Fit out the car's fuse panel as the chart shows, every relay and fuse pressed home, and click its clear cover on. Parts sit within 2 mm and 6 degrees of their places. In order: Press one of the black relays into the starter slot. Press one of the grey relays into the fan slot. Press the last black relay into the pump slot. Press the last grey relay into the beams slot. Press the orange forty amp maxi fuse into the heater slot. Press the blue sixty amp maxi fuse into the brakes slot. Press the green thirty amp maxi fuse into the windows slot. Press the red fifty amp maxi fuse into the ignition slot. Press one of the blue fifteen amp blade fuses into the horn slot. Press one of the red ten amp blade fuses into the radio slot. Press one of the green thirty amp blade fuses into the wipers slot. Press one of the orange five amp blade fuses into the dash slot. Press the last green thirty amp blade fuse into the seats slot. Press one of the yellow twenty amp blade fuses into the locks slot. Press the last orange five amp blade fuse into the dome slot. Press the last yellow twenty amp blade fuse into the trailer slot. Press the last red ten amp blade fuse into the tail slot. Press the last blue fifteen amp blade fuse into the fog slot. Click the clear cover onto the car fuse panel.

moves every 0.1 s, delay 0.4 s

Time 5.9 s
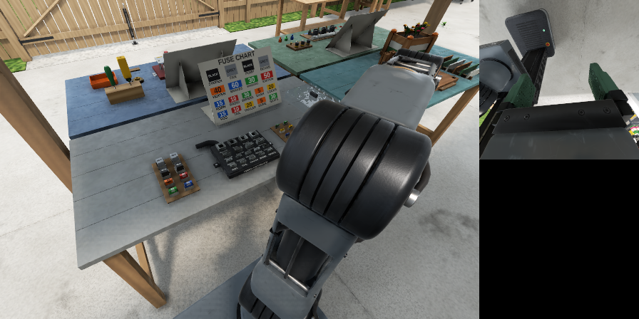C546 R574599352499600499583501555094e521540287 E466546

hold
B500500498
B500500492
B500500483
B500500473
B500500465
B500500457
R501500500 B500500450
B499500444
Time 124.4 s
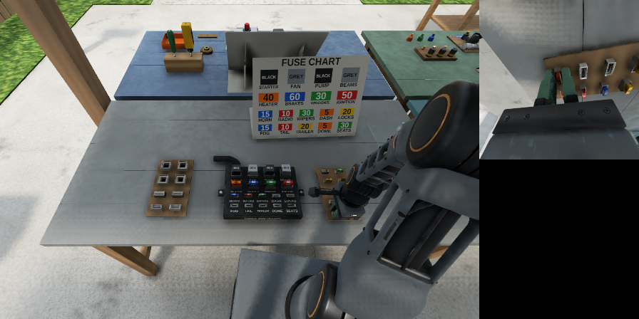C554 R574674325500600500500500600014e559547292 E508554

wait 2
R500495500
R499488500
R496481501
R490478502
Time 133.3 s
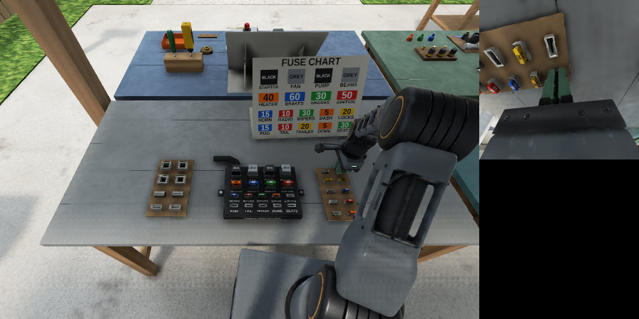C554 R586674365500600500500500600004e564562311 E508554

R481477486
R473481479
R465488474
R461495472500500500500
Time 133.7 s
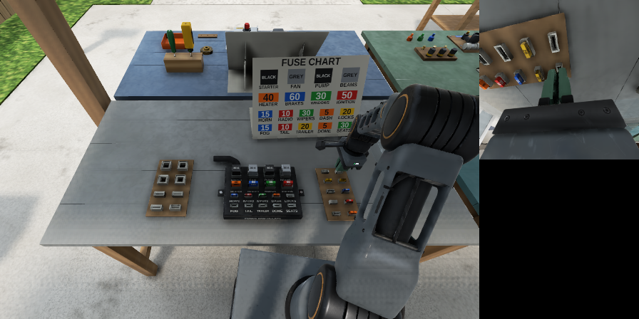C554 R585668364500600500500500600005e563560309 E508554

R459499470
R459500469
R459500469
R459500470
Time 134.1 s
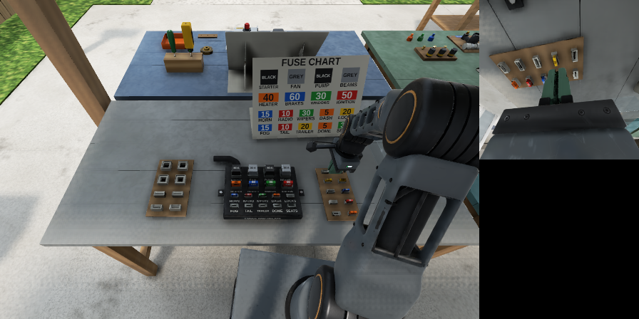C554 R573662355500600500500500600004e557551300 E508554

R460502471
R461503471
R467504475
R475504481
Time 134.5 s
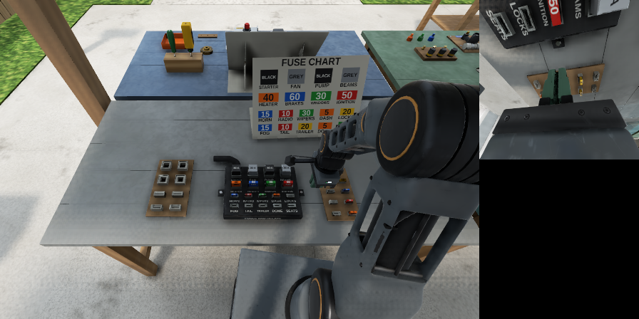C554 R556661342501600500500500600004e549545291 E508554

R486504490
R493502496
R498501499
hold
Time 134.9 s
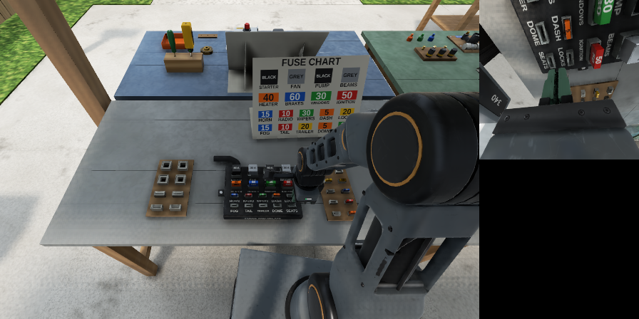C554 R541663330501600500500500600004e542542284 E508554

hold
hold
hold
R500502500
R500505500
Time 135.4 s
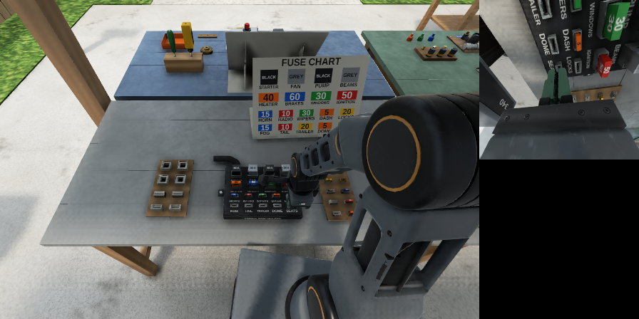C554 R538664328500600500500500600004e541542283 E508554

R500507500
R500509500
R500511500
R500514500
R500517499
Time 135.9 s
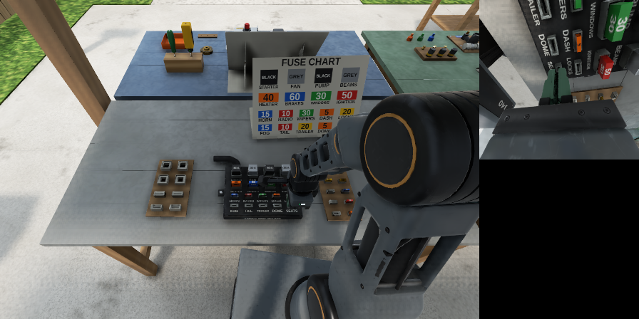C554 R538665328500600500500500600004e541542284 E508554

R500519499
hold
R500512499
R500505500
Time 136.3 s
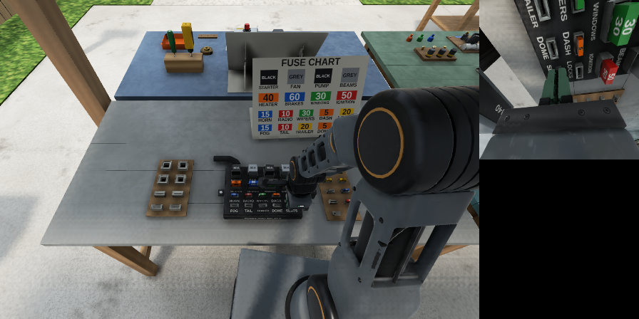C554 R538668329500600501500499600004e541543288 E508554

R500498500
R500497500
hold
hold
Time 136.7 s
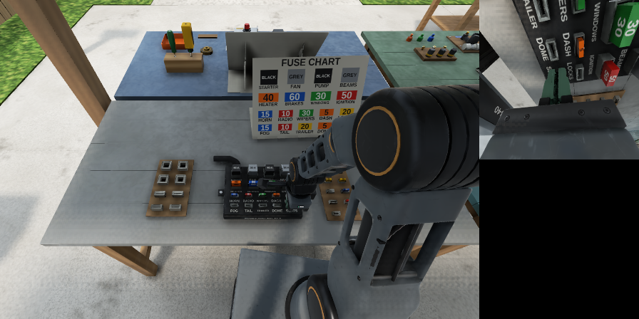C554 R538668329500600501500499600004e541544289 E508554

R500496500500500500510
hold
hold
hold
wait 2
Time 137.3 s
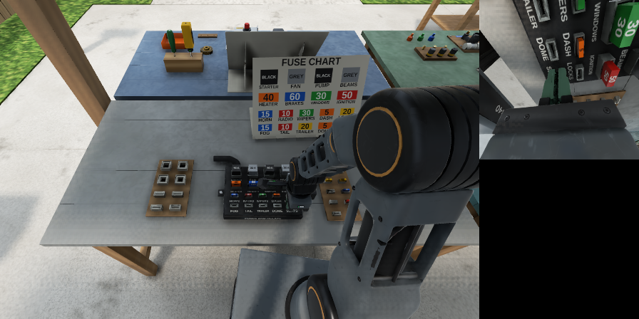C554 R538668328500600500500500600004e541543288 E508554

R501499499
R501494499
R503489502
R508485506
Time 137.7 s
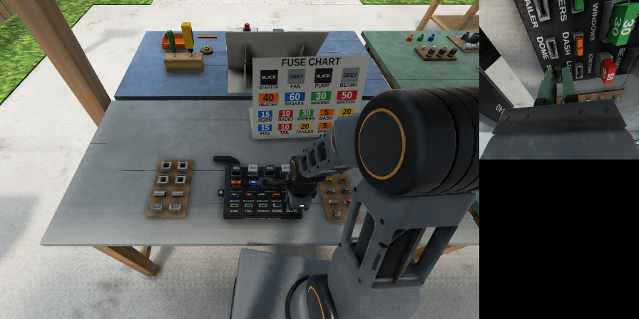C554 R538667329500600500500500600014e541543287 E508554

R518486513
R529490521
R538498528
R543505532
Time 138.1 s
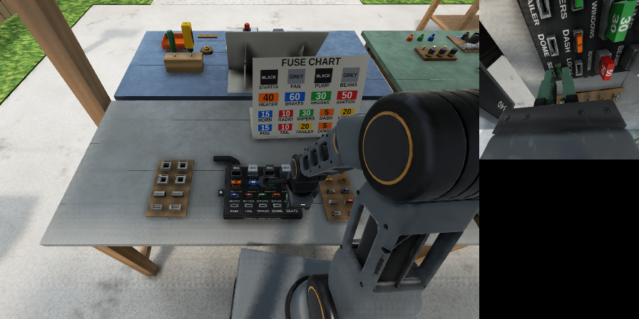C554 R539665329500600500500500600014e541542285 E508554

R544511532
R544516532
R540518529
R534517525
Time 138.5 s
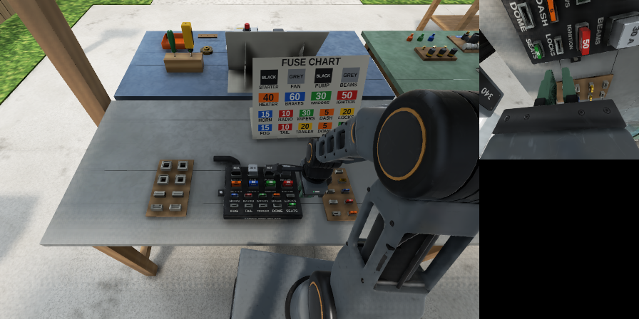C554 R550661337500600500500500600014e545543286 E508554

R522512517
R511507508
R504503503
hold
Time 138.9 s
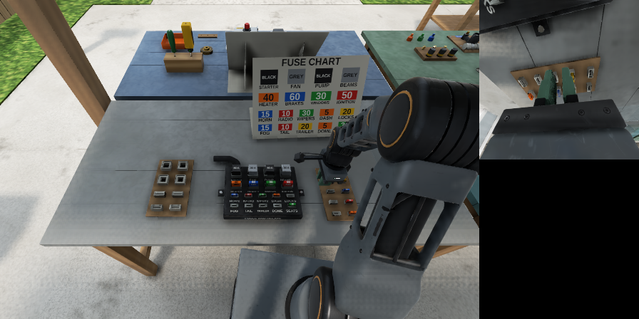C554 R568666350499600500500500600014e554550299 E508554

hold
hold
hold
hold
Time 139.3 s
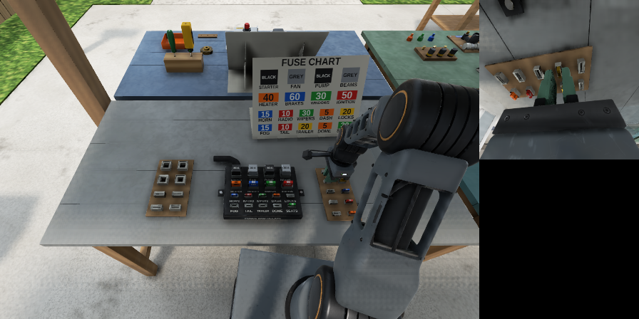C554 R574670355500600500500500600014e558554304 E508554

R500505500
R500509499
R500510499
R500507500
R500504501
R500502500
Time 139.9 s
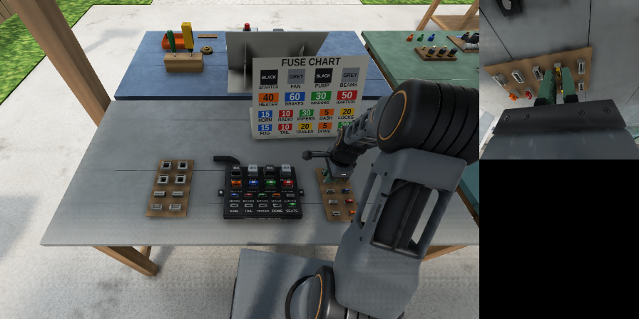C554 R574670355500600500500500600014e558554304 E508554

hold
R500500500500500500486
hold
hold
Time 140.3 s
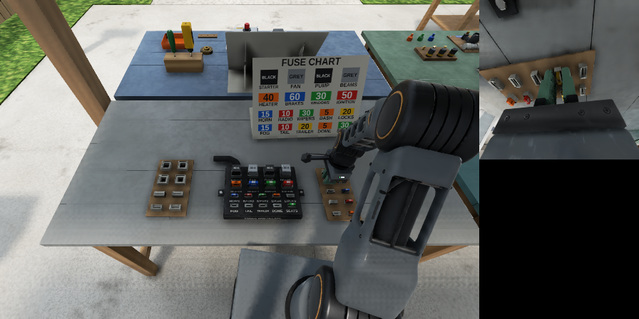C554 R574674355500600500500500600014e558556306 E508554

hold
hold
hold
hold
hold
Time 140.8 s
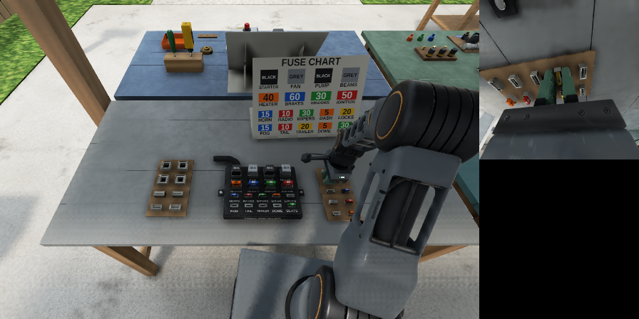C554 R574674355500600500500500600014e558556306 E508554

R500495499
R500488499
R496480498
R490474495
R478472489
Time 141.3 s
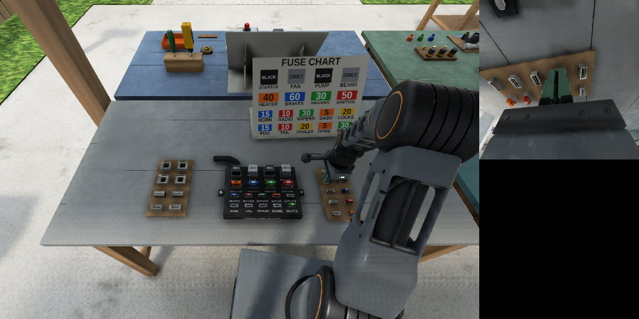C554 R574674355500600500500500600004e558556306 E508554

R467473484
R459480481
R455489478
R454502477
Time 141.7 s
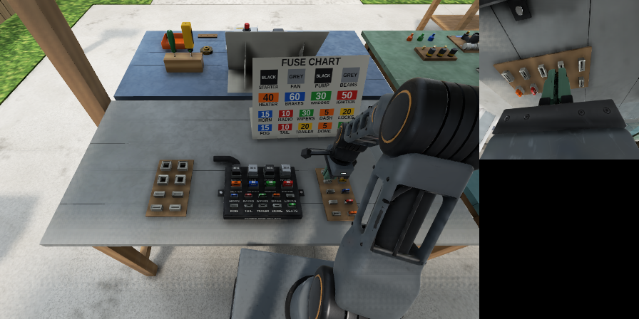C554 R571665353500600500500500600004e556551301 E508554

R455511478
R461515482
R471513486
R483508491
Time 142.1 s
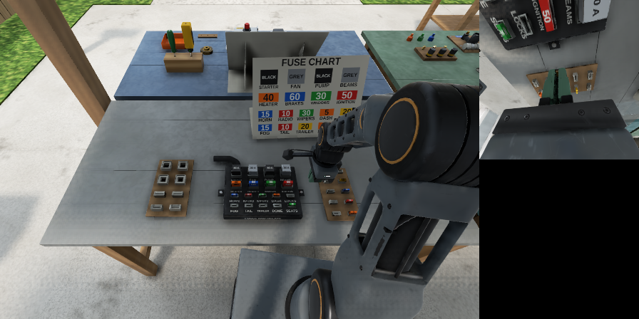C554 R554658345501600500500500600004e547544290 E508554

R492504496
hold
R500501500
hold
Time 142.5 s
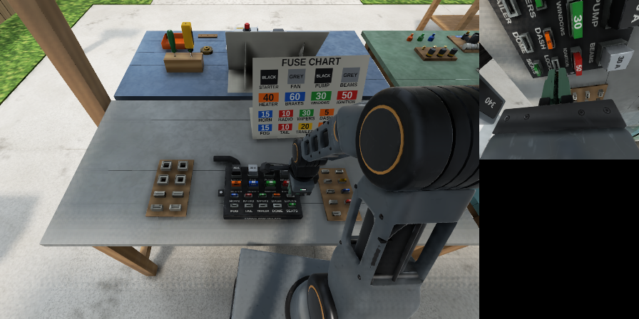C554 R539663337501600500500500600004e542544288 E508554

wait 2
R500502500
R500505500
R500507501
R500509500
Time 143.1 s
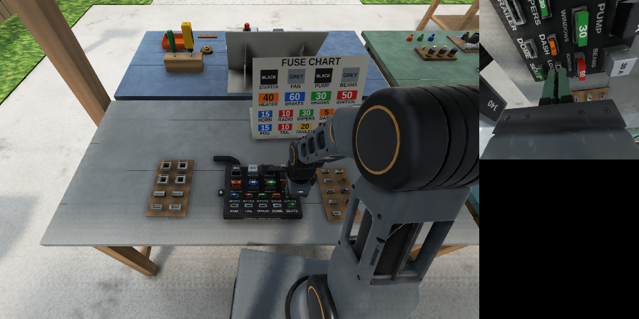C554 R538664337500600500500500600004e541544289 E508554

R500511500
R500514500
R500518500
R500520499
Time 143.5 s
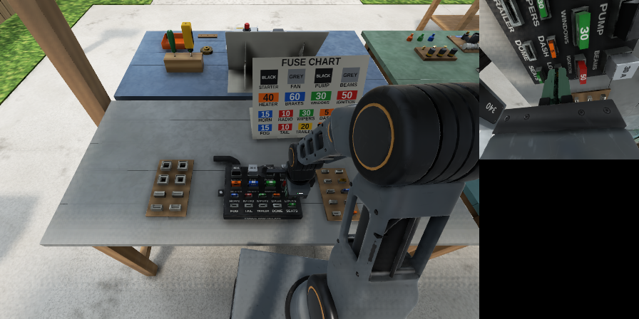C554 R538665337500600500500500600004e541544291 E508554

R500516499
R500513499
R500506500
R500499500
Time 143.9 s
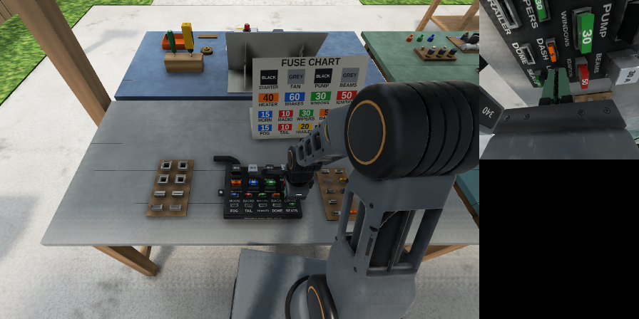C554 R538668338500600501500499600004e541546294 E508554

R500497500
hold
hold
R500497500500500500510
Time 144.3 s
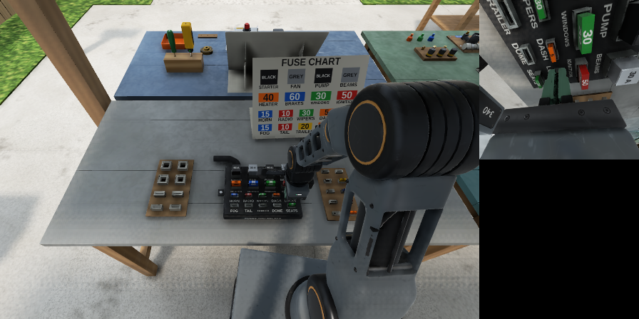C554 R538668337500600500500500600004e541546293 E508554

hold
hold
hold
hold
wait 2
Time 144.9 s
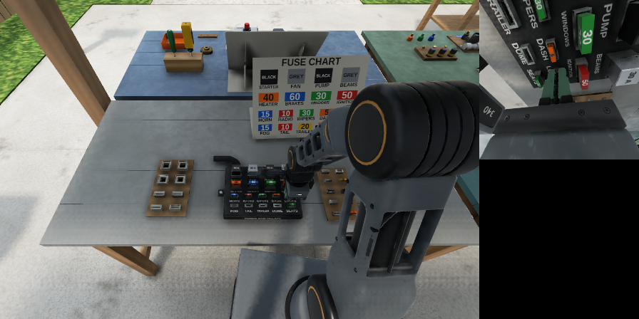C554 R538668337500600500500500600004e541546293 E508554

R500497500
R501493500
R504491499
R510491497
R521494494
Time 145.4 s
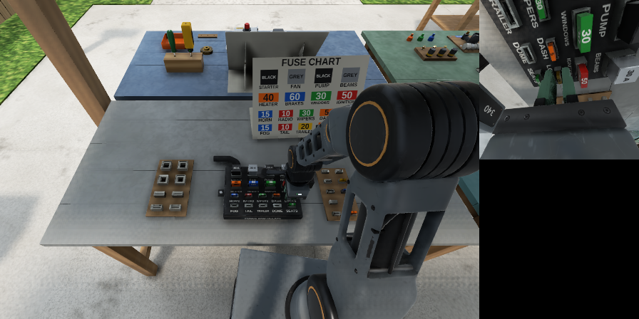C554 R538667337500600500500500600014e541545292 E508554

R533497491
R543499489
R549500488
R551501487
